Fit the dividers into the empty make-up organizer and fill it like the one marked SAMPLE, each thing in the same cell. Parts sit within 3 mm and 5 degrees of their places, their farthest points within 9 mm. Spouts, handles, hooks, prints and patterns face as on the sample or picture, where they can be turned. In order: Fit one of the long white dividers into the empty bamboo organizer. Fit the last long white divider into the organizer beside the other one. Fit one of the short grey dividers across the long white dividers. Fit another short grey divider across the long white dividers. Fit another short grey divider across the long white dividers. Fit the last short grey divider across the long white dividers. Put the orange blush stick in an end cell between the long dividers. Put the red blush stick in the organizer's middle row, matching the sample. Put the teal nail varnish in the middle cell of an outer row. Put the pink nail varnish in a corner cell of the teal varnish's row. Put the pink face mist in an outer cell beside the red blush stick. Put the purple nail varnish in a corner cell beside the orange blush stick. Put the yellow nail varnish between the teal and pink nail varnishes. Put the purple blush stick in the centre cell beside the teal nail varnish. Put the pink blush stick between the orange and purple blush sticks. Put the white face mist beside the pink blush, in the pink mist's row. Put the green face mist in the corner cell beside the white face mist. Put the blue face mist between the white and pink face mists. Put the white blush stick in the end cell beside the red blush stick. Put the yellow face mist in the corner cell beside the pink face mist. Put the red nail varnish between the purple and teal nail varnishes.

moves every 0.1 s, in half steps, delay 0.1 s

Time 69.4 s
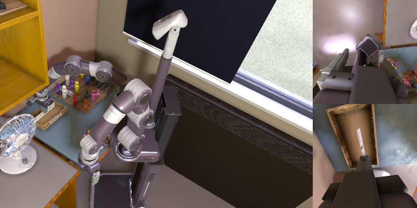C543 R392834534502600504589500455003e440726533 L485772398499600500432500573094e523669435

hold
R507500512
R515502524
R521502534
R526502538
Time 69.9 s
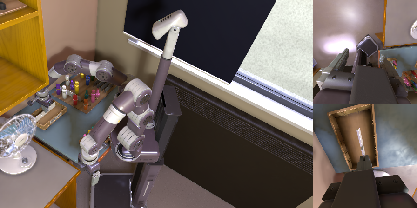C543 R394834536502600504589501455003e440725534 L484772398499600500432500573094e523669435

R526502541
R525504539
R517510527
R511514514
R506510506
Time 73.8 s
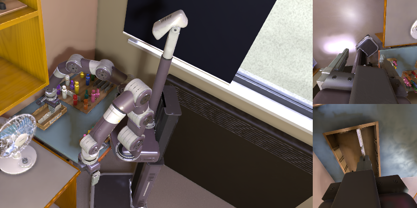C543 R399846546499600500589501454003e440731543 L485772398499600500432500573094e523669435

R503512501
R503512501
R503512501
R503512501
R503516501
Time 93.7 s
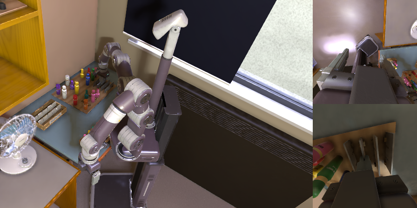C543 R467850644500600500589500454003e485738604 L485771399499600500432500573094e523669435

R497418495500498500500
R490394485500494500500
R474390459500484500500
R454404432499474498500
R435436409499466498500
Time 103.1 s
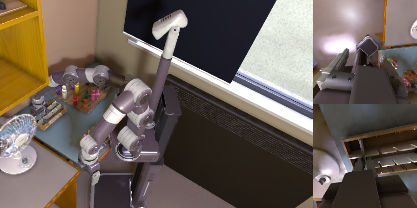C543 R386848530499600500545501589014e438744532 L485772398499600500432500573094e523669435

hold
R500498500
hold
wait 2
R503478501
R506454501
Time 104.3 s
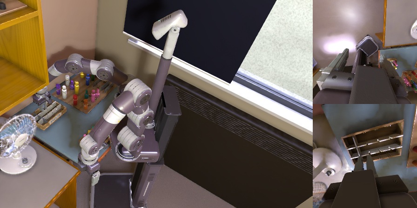C543 R389830535499600500551500586014e441725535 L485772398499600500432500573094e523669435

R588496605499542498500
R591506606499544498500
R590508604502544499500
R590506604502544499500
R591506606502544499503
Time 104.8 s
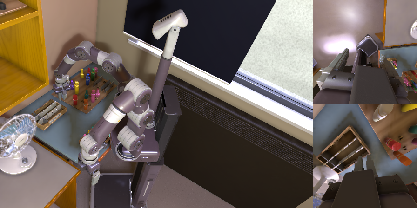C543 R414828565499600500582501557014e451713552 L485772399499600500432500573094e523669435

R591508606502544499500
R592508608502544499500
R592508608501544497500
R591506606502544499500
R590508604502544499500
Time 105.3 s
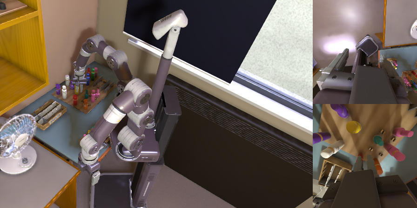C543 R436830593499600499598501520017e462711571 L485771399499600500432499573094e523669435

R590506604502544499500
R591506606502546499500
R591508606502546499500
R592508605502544499500
R590510604502542499500
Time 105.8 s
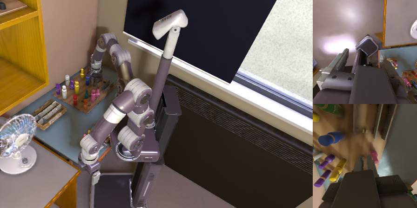C543 R459833620499600499598501480017e478714589 L485771399499600500432499573094e523669435

R583518594501540497500
R569528579502534496500
R543538549503520498500
R517540520503508501500
R504526502
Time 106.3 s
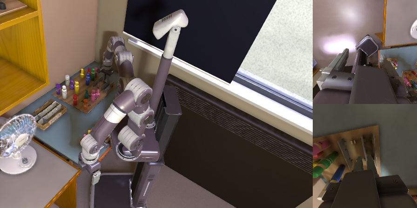C543 R475840640500600499589500455017e490725601 L485771399499600500432499573094e523669435

hold
hold
hold
hold
hold
hold
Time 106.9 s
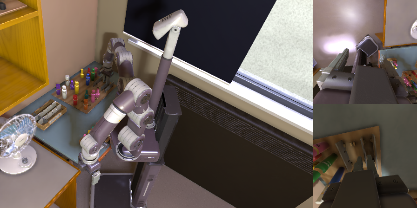C543 R475842640500600500589500454017e490728602 L485771399499600500432500573094e523669435

hold
R500498496
hold
hold
hold
R502506499
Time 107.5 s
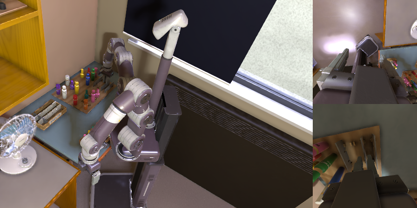C543 R475842640500600500589500454017e490728602 L485771399499600500432500573094e523669435

R502516499499500498500
R501524497
R499526498
R502524499
R502518499
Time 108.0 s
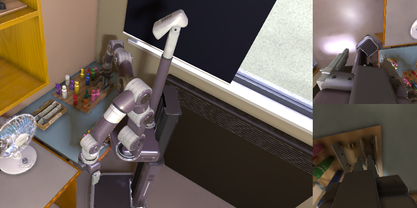C543 R475847640500600499589499454017e490732603 L485771399499600500432500573094e523669435

hold
hold
R501498497500500500483
hold
hold
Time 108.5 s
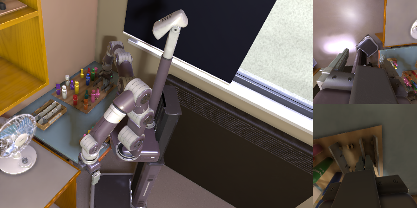C543 R475850640500600500589499454003e489734603 L485771399499600500432500573094e523669435

hold
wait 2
R502478499
R501456497
R497424495
R491402486500496500500
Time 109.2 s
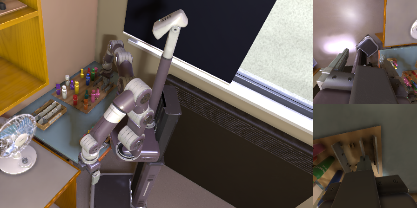C543 R475846640500600500589500454003e490730603 L485771399499600500432500573094e523669435

R474396467500486500500
R454408442500474500500
R433440420499464498500
R420474407497458499500
R415494400497456499500
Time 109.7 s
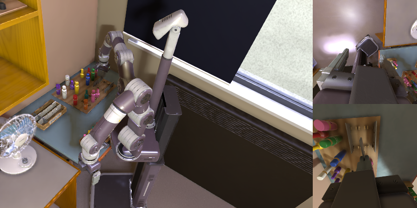C543 R466823629500600501595500470003e486710592 L485771399499600500432500573094e523669435

R414502398498454501500
R414504398498454501500
R413504396498454501500
R414502398498456501500
R414502398498454501500
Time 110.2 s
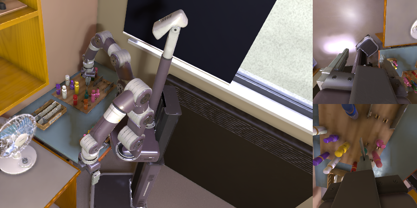C543 R444823603501600501600499510003e471707577 L485771399499600500432500573094e523669435

R414504398498454501500
R414504398498454501500
R416504397498454501500
R417504399499454503500
R414504398499454503500
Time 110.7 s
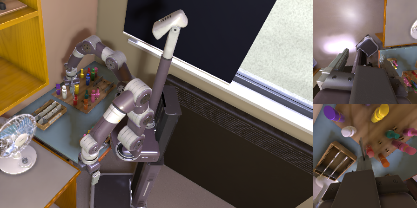C543 R422825577501600501587498549003e457709560 L485771399499600500432500573094e523669435

R414502398500456504500
R414504401503456508500
R416508401504454510500
R424518411503458508500
R436528425502466506500
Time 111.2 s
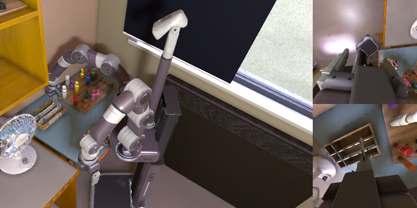C543 R402826553498600503564499577003e447716543 L484772398499600500432500573094e523669435

R457536451500478504500
R480536475
R495522492501496502500
hold
hold
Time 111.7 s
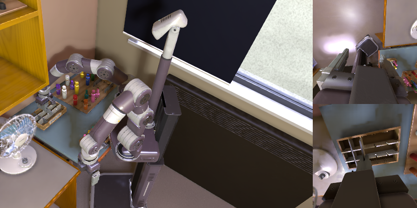C543 R390834540494600503546500589003e442726536 L484772398499600500432500573094e523669435

hold
R502500499
hold
hold
R503498501
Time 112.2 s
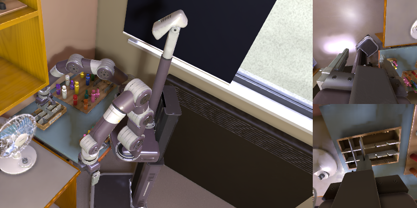C543 R390834539494600504546499589003e442726536 L485772398499600500432500573094e523669435

hold
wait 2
R501506502
R501512502
R501516502498500501500
R500514500
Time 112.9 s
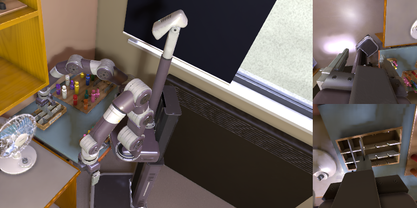C543 R390836540494600504546500589003e441727536 L485772398499600500432500573094e523669435

R503508501
hold
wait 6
R503502501
R503504501
R503506501
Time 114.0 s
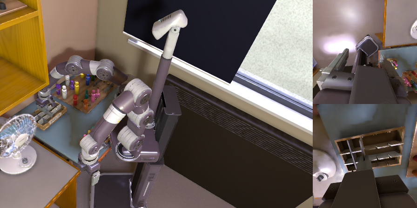C543 R390838540493600503546500589003e441729537 L485772398499600500432500573094e523669435

R503506501
R503506501
hold
R504504500
R504506500501500497500
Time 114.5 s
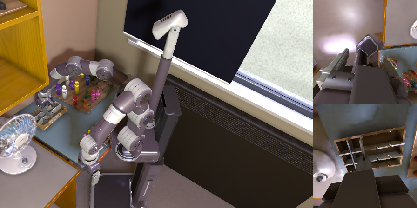C543 R390839539493600503546500589003e441730537 L485772398499600500432500573094e523669435

R504506500500500496500
R503506501497500495500
R503504501497500495500
R503506501498500497500
R501506502498500497500
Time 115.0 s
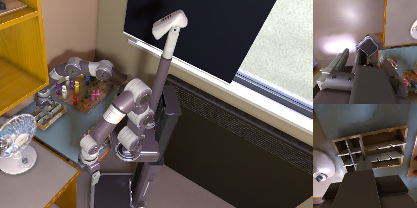C543 R390841539497600502546500589003e440732537 L484772398499600500432500573094e523669435

R501508502498500497500
R501508502500500496500
R501510502
R501510502499500498500
R502508503
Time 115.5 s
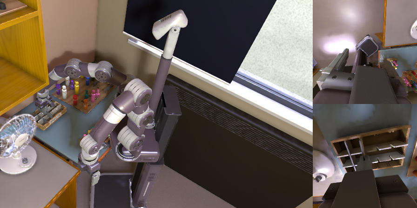C543 R390843539500600501546500589003e439735537 L485772398499600500432500573094e523669435

R504504502
R503502501
hold
hold
R503502501
R503508501
